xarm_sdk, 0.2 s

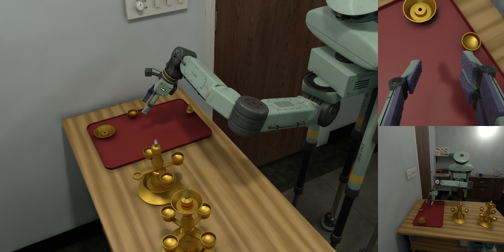R 762 -300 113, 54 -23 -81, -37 -93 2, 53. Base. Camera 977 888 915, -24 -76 -60, -95 32 -2
arm.set_servo_cartesian([762.3, -299.8, 112.8, 178.7, -35.8, -20.8])
arm.set_gripper_position(377)
base.move(0.0, 0.0, 0.0)

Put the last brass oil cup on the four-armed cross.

arm.set_servo_cartesian([765.8, -347.3, 109.2, 177.5, -36.2, -22.8])
base.move(-0.1, -0.3, 0.0)
